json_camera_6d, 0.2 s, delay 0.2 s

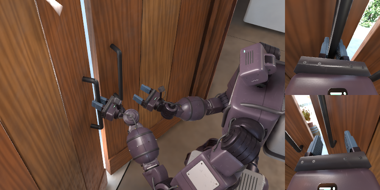R -15 -12 1569, -85 -51 14, 50 -68 54, 64. L -206 29 1393, -90 -42 9, 39 -71 59, 22. Camera 2219, 3 -63 -78
{"right": {"position": [-0.015, -0.012, 1.569], "rotation": [0.180, -0.531, -0.828, 0.500, -0.676, 0.542], "gripper": 0.064}, "left": {"position": [-0.206, 0.029, 1.393], "rotation": [0.178, -0.567, -0.804, 0.388, -0.710, 0.587], "gripper": 0.022}}

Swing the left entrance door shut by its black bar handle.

{"right": {"position": [-0.015, -0.011, 1.568], "rotation": [0.179, -0.531, -0.828, 0.501, -0.676, 0.541], "gripper": 0.064}, "left": {"position": [-0.128, 0.058, 1.372], "rotation": [0.181, -0.547, -0.817, 0.489, -0.671, 0.557], "gripper": 0.000}}
